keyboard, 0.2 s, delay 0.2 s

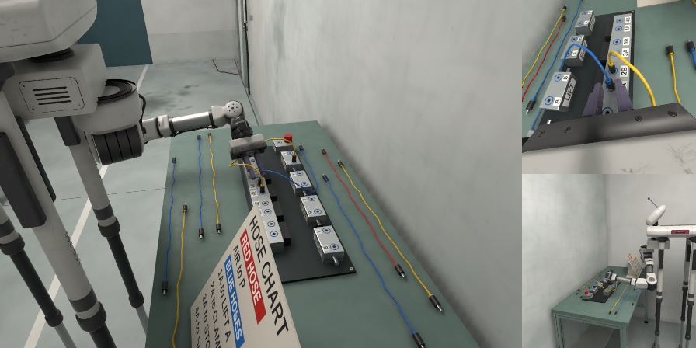R -21 573 877, 34 57 -75, -91 0 -41, 22. Base. Camera 648, -1 55 84, 100 2 0

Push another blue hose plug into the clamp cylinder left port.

> a2 r4 w3
